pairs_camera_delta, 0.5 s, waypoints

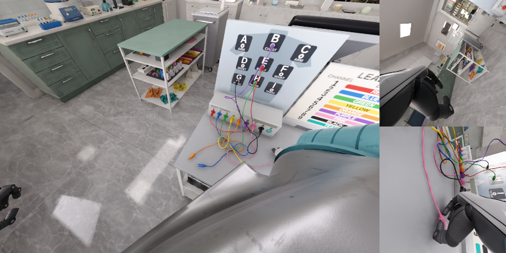R 459 161 634, 48 34 81, -43 -71 55, 9, tips 17 30 106, 18 64 107, 7 43 74. L -488 214 360, -25 13 96, -3 99 -14, 13, tips 18 -27 107, 17 -67 108, 7 -43 74. Base. Head -33 52. Camera 598, 0 -62 -79

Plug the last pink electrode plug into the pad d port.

R: position x=+0 y=+4 z=+2 rotation rx=-0.4 ry=+0.0 rz=+0.1 grip=-7 thumb thumb_x=+0 thumb_y=+4 thumb_z=+1 index index_x=+0 index_y=-7 index_z=+1 middle middle_x=+0 middle_y=+0 middle_z=-1 | L: position x=+0 y=+0 z=+0 grip=-1 thumb thumb_x=+0 thumb_y=+0 thumb_z=+0 index index_x=+0 index_y=+0 index_z=+0 middle middle_x=+0 middle_y=+0 middle_z=+0 | base forward=+0 left=+0 turn_left=+0.0 | head pan=+0.1 tilt=+0.0
